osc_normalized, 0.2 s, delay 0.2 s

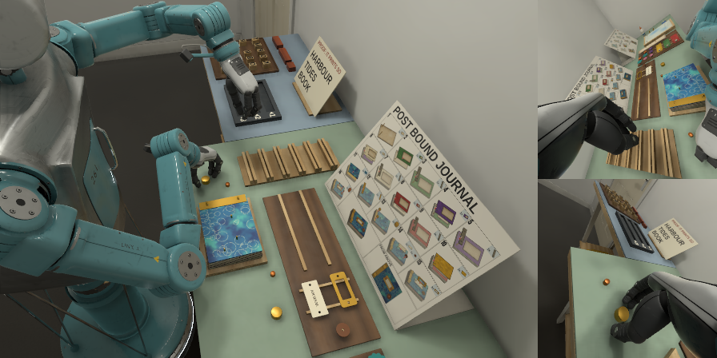R 369 90 16, -4 -4 -100, 77 64 -5, 40, tips 15 19 124, 21 75 125, 5 74 125. L 493 111 208, 0 0 -100, -56 83 0, 5, tips 15 -37 124, 21 -57 126, 4 -57 125. Base. Camera 368 -622 781, 17 65 -74, 97 -25 1

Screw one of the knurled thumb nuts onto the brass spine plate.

[0.000, 0.000, 0.000, 0.000, 0.000, 0.000, 0.45, 0.001, 0.012, 0.000, 0.000, -0.013, 0.000, 0.000, -0.019, 0.000, 0.000, 0.000, 0.000, 0.000, 0.000, 0.000, 0.91, 0.000, 0.000, 0.000, 0.000, 0.000, 0.000, 0.000, 0.000, 0.000, 0.000, 0.000, 0.000]
